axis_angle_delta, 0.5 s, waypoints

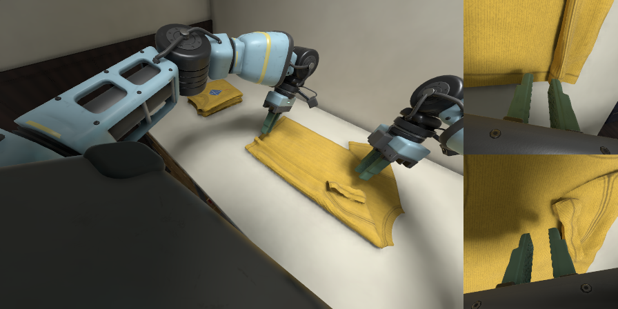R 595 -108 54, -35 5 -93, -88 -35 31, 20. L 585 189 49, -43 6 -90, -89 13 43, 20. Base. Head 38 53. Camera 202 45 422, 48 37 -80, 61 -79 0

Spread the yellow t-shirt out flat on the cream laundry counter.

right position: 1.9 0.0 1.3; rotation: -0.13 -0.99 0.01 8.8
left position: 1.6 -0.2 1.2; rotation: -0.11 -0.99 -0.01 6.9
base: 0.0 0.0 0.0
